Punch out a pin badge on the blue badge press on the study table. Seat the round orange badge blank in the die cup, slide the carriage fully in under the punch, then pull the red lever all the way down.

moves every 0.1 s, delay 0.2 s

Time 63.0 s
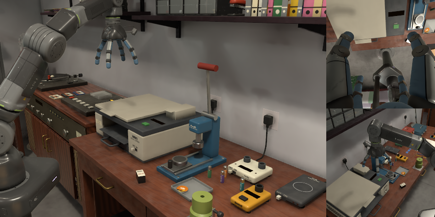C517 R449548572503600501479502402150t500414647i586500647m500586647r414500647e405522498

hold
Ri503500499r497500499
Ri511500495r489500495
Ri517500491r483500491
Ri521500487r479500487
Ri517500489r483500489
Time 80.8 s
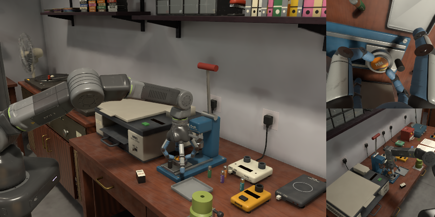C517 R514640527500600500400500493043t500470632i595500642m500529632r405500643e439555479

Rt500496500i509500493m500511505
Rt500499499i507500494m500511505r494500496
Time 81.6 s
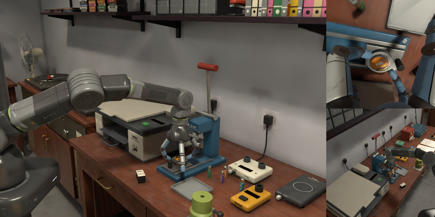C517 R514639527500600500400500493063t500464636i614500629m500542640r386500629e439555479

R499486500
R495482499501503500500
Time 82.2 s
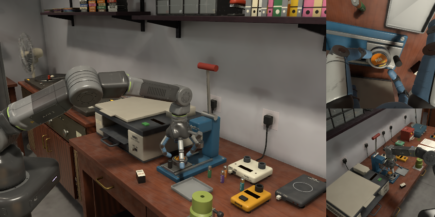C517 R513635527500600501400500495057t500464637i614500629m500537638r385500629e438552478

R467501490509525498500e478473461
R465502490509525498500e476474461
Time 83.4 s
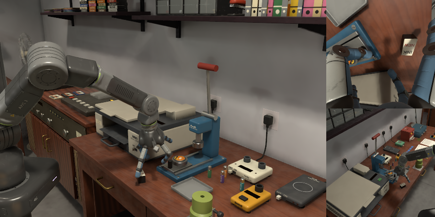C517 R490638521512597520416499554057t500464637i614500629m500537638r385500629e421533455

R519504514
R527502520
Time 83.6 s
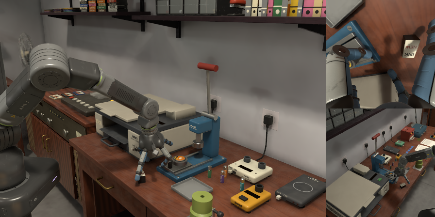C517 R491641522512597521416498555057t500464637i614500629m500537638r385500629e423535456

R533501525
R538500530
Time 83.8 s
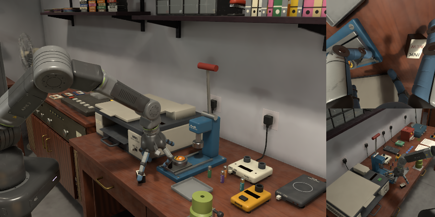C517 R493641523512597521416499555057t500464637i614500629m500537638r385500629e425537457

R539500531
R536500529
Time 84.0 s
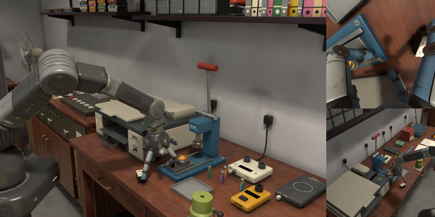C517 R497642526512597521417499555056t500465637i614500629m500537638r385500629e428539459

R532500525
R526500521
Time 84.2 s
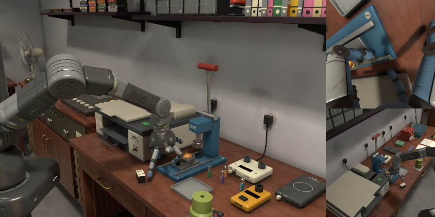C517 R503642531512597521417499555056t500465637i614500629m500537638r385500629e432543463

R522500517
R518500515t500498501
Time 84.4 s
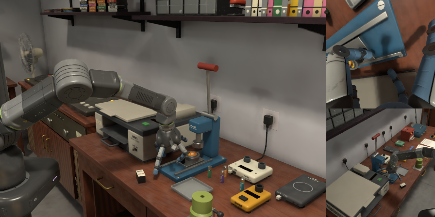C517 R508642535512597521417499555056t500465637i614500629m500537638r385500629e435547467

R515500512
R511500509
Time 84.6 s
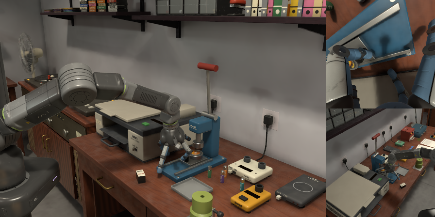C517 R511642538512597521417499555056t500465637i614500629m500537638r385500629e437550469

hold
hold
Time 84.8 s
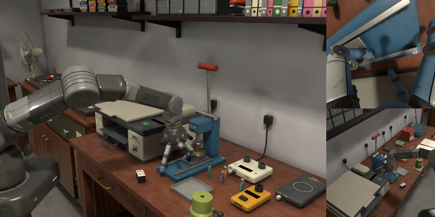C517 R513642539512597520417499555055t500465636i614500629m500537638r385500629e438552471

Rt500493503
Rt500492504
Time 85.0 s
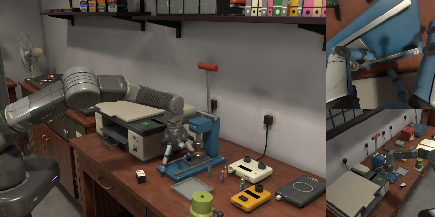C517 R514642539512597520418499557053t500468635i614500629m500537638r385500629e438553472

Rt500491504
Rt500491505
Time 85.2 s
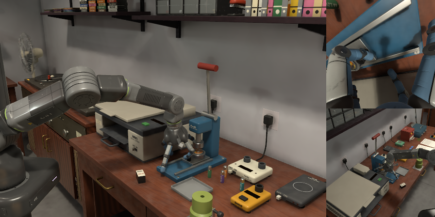C517 R514642539512597520418499557052t500468635i614500629m500537638r385500629e438553472

Rt500490505
Rt500490505
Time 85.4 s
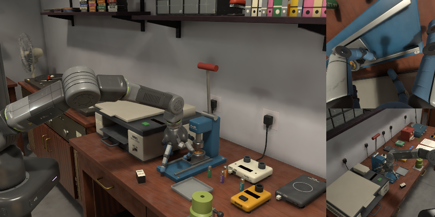C517 R514642539513597520418499557053t500468635i614500629m500537638r385500629e438552472

Rt500489505
hold
Rt500488505
R504499506t500487505
R498496501501494497500
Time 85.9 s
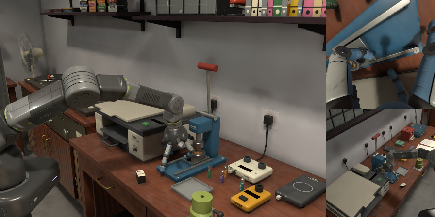C517 R514642539513597519418499558054t500467636i614500629m500537638r385500629e438552472

R491491494500491495500t500486505
R482482485499486490500
R476471476497483487500
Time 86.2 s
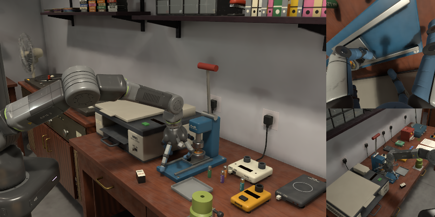C517 R513642539513597520418499557055t500466637i614500629m500537638r385500629e438552472

R478459475496481485500t500500499
R487448478496481483500t500508497
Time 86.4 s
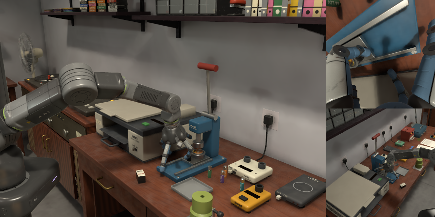C517 R512640538516597521415503553065t500456641i614500629m500537638r385500629e436549470

R500438484496480482500t500510496
R509432488496480482500
